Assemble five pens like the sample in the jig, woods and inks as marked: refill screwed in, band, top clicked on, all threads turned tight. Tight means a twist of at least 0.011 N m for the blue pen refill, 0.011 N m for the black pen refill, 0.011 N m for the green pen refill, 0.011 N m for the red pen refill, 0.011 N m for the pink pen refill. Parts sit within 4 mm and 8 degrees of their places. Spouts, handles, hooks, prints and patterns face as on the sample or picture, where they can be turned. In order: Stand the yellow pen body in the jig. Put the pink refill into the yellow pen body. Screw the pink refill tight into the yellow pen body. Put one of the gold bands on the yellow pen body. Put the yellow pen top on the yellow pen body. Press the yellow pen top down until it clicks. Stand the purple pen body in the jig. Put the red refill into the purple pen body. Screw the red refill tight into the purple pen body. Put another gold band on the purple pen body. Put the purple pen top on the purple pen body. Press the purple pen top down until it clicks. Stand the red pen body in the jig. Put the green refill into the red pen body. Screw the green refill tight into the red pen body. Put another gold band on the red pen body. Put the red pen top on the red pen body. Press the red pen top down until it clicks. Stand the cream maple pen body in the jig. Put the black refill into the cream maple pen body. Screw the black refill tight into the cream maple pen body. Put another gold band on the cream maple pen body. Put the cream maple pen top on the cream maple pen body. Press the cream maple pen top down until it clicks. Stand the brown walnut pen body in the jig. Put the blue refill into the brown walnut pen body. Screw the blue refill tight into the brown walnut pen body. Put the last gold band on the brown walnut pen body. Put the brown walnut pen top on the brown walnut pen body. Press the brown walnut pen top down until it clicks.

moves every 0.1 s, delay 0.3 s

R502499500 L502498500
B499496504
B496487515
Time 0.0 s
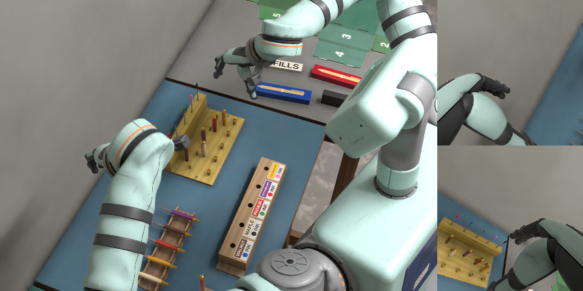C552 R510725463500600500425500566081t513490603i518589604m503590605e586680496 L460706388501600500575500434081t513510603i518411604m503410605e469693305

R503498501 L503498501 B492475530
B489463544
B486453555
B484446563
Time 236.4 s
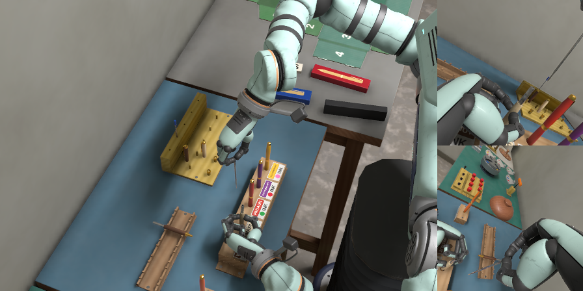C552 R509731418498600499422497438000t515531591i516544592m506537554e552698503 L514770411506517598600498494000t515470590i516453591m505463554e569760302

hold
L500501500499500500500
L499503499499500499500
Rt500504498 L502502498
L505501499
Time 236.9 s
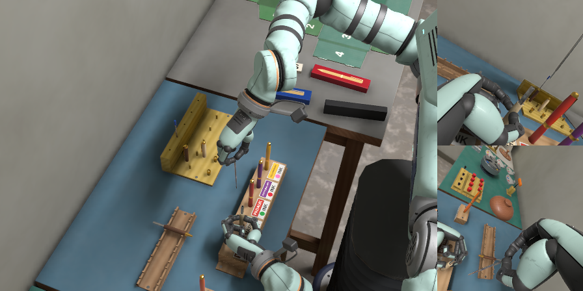C552 R509731418498600499422497438000t515531591i516544592m506537554e552698503 L514771411506517598600498494000t515470590i516453591m505463554e569761302

L505500501
R502499500 L503500504
R505501494500500501500 L500500505
R508502488500500503500 L498500503
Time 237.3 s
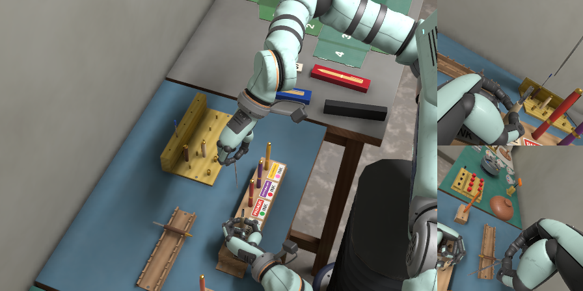C552 R509731418498600499422497438000t514531591i516544592m506537554e552698503 L514773410506518598600497494000t515470590i516453591m505463554e570761302

R509502486500500503500 L498499499
R509503486501500503500 L499499497
R508506488 L502499497
R507508491500500502500 L504500498499500500500
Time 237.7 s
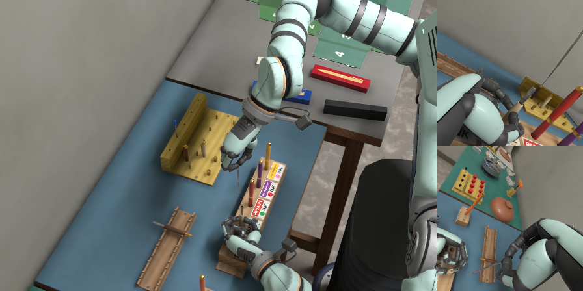C552 R511732414495600499422495438000t514531591i516544592m506537554e551698501 L514774411506518598600497494000t515470590i516452591m505463554e569762303

R505504496 L503501501497500500500
R502500500 L501502503496500501500
R501499501 L500500503497500501500
L501499501
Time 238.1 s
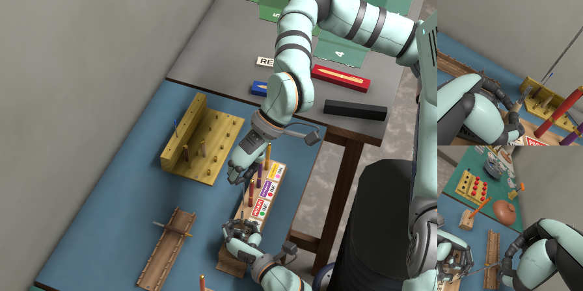C552 R513736409492600500422493438000t514531591i516544592m506537554e550697497 L514774410506519598600496494000t515470590i516452591m505463554e570761302

hold
hold
R500501501
R499505501
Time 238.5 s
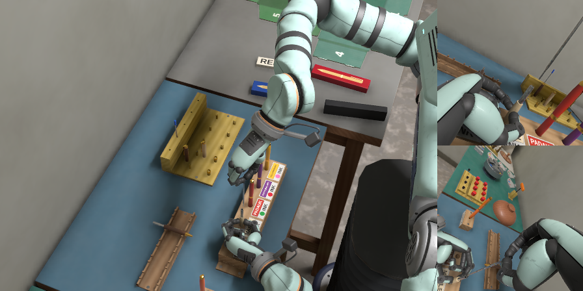C552 R513736409492600500422493438000t514531590i516544592m506537554e550698497 L514775411506523597600497494000t515470590i516452591m505463554e568760302

R500507501
R501507501
R502506501
R502505501
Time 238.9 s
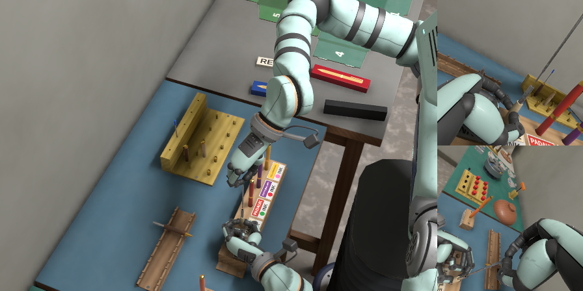C552 R513738409492600500422493438000t514531590i516544592m506537554e550699497 L514775411506523597600497494000t515470590i516452591m505463554e568760302

R501503501
Lt500497499i500504498
hold
hold
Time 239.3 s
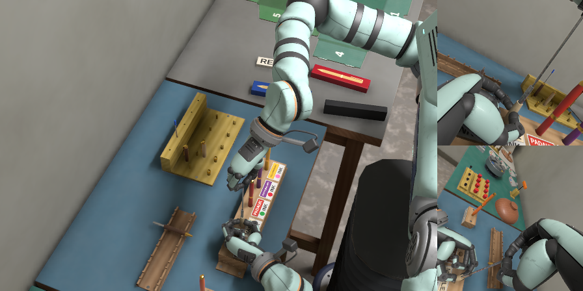C552 R513741409492600500422493438000t514531590i516544592m506537554e549701497 L514775411506523597600497494000t515470590i516452591m505463554e568760302

R503508500500500501500
R504518500500500503500
R503524500
R502526501
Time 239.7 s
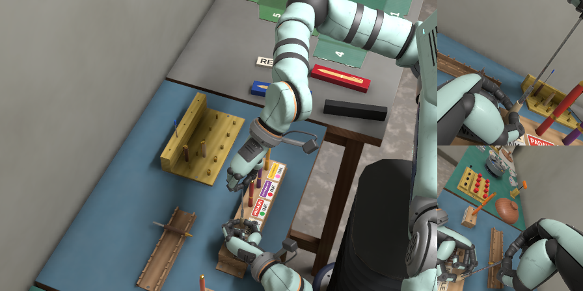C552 R513742409492600500422493438000t514531590i516544592m506537554e549701497 L514775411506523597600497494000t515470590i515452591m505463554e568760302

R501525501
R501522501
R502516500
R502510500
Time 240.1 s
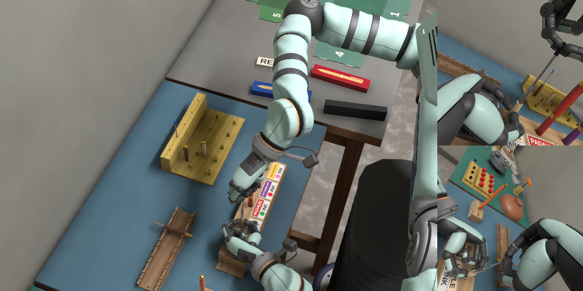C552 R514753409489599500422491438000t514531590i516544592m506537554e548707498 L514775411506523597600497494000t515470590i515452591m505463554e568760302

R501508501
R501506501
R503502502
R504500502 L503499502
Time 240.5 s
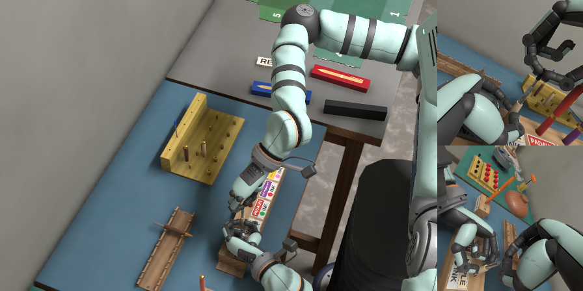C552 R514760409489599500422491438000t514531590i516544592m506537554e547713498 L514775411506523597600497494000t515470590i515453591m505463554e568760302

R505499502
R505498502 L503498501
R504498502
hold
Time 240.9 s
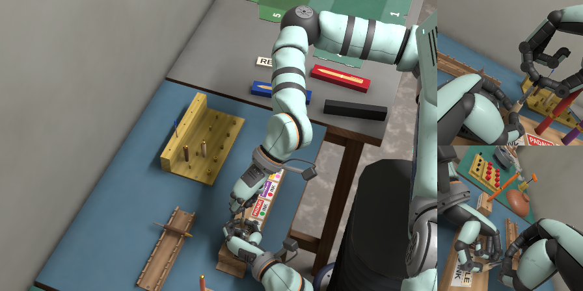C552 R514762409489599500422491438000t514531590i516544592m506537554e547714498 L515775411506523597600497494000t515470590i515452591m505463554e568760302

hold
hold
hold
Rt501502499i501498499
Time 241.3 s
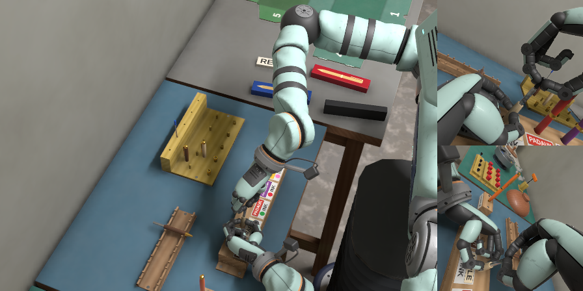C552 R515762410489599500422491438000t514531590i516544592m506537554e548714499 L515775411506523597600497494000t515470590i515452591m505463554e568760302

Rt500500499i500499500 L502499501
Rt500499500i500501500
Rt500498500i500502500
Rt500498500i500503500
Rt500497500i499503500
Rt500497500i499506500m500500502
Rt500499500m500499505
Rm500500505
